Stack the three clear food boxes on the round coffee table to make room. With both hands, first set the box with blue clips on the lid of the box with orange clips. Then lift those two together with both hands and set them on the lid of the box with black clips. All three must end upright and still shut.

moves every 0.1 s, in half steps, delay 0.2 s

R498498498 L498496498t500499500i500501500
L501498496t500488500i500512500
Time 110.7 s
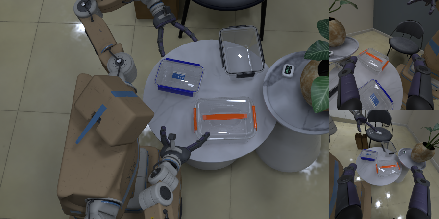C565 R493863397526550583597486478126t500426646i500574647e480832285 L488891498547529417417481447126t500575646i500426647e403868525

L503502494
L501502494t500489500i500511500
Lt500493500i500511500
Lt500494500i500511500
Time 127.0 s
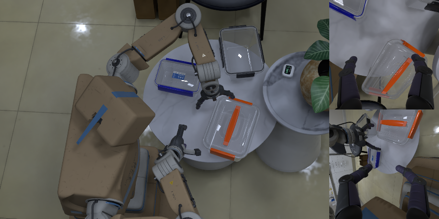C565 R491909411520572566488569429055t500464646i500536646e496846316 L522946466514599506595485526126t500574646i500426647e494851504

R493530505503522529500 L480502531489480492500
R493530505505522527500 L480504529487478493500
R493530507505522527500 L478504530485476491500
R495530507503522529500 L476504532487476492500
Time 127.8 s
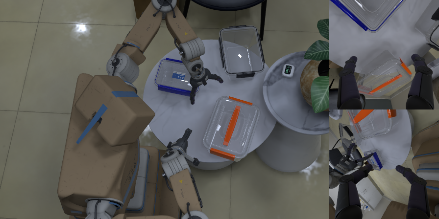C565 R489924415510575565438556445055t500464646i500536646e499861319 L514949479526596494578483560126t500574646i500426647e470861526

R491536506503522527500 L471506533486476489500
R491536506505522527500 L471506533488476490500
R490538508505522529500 L469506535485474491500
R490540508505522527500 L467504534486474489500e395528507
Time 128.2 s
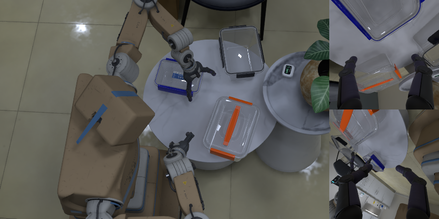C565 R487932417505575566420543458055t500464646i500536646e500870319 L508950487535593489565485575126t500574646i500426647e450869533

R490542508503522527500 L463506536486474489500e389528497
R490544508503522527500 L460506537484474489500e385524486
R488546508505522527500 L459504535484474489500e385530474
R488548510505522527500 L452504538484472489500e383528462
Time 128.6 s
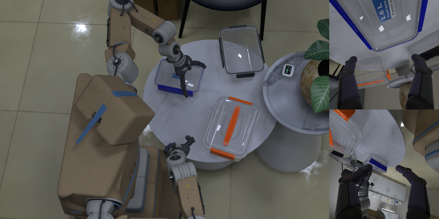C565 R485942419500574567407525473055t500464646i500536646e498881319 L501952494544589486548490587126t500574646i500426647e425875532

R488552512503522527500 L446504537484474487500e386524448
R488552512503520525500 L445502534486476487500e397516442
R490542510503516519500 L452500528490480490500e420510448
R493528505502510511500 L466498518493488495500e451498468
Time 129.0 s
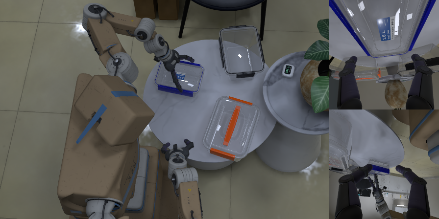C565 R483953422496572570401506489055t500464646i500536646e495893319 L491953503554583485530497595126t500574646i500426647e400880522

R495516503501504506500 L480498508496494497500e478492486
R498502500502502502500 L493498503
hold
hold
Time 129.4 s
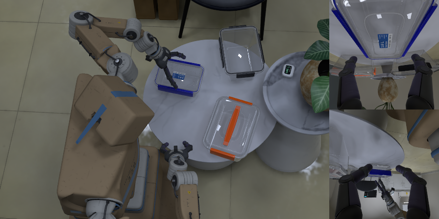C565 R482957423495571570400500494055t500464646i500536646e493897319 L486954505557581486524500597126t500574646i500426647e394879517

hold
hold
L501496496
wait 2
R498498500
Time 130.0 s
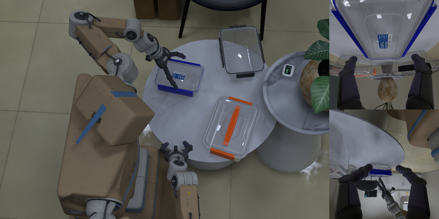C565 R482957423496571571400500494055t500464646i500536646e493897319 L487954505557581486524500597126t500574646i500426647e394879517

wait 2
Lt500502500i500499499
Lt500509496i500491496
Lt500519488i500481489
Lt500523483i500475484
Lt500520484i500479485
Lt500511490i500487490
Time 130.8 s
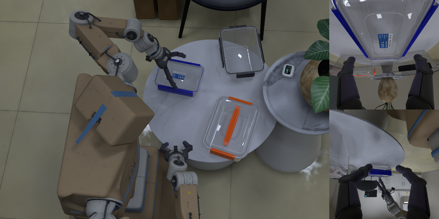C565 R482957423496571571400500494055t500464646i500536646e493897319 L487954505557581486524500597126t500587639i500414641e394879517

Lt500504496
hold
hold
L498512500t500498501i500502502e511496506
